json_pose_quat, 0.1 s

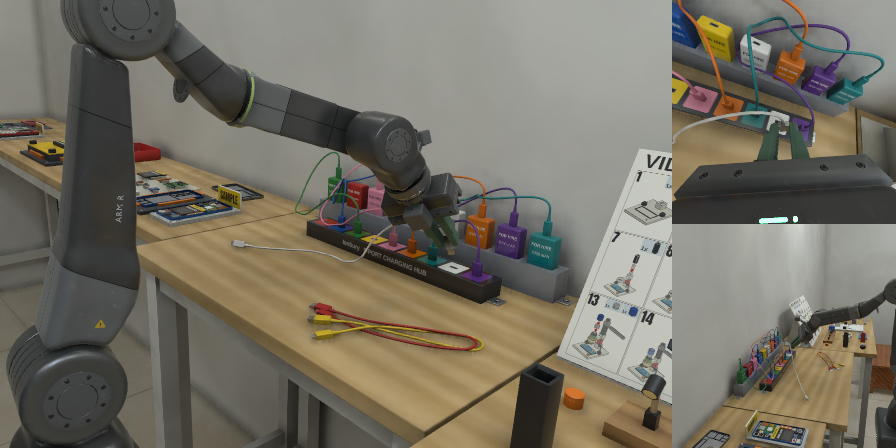R 618 -135 91, 66 -8 -75, 28 -90 34, 15. Base. Camera -130 -672 385, 65 70 -29, 74 -67 4
{"arm": {"position": [0.618, -0.135, 0.091], "rotation": [0.114, 0.913, 0.196, 0.338], "gripper": 0.015}, "base": [0.000, 0.000, 0.000]}

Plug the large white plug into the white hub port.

{"arm": {"position": [0.623, -0.135, 0.090], "rotation": [0.052, 0.923, 0.090, 0.370], "gripper": 0.000}}
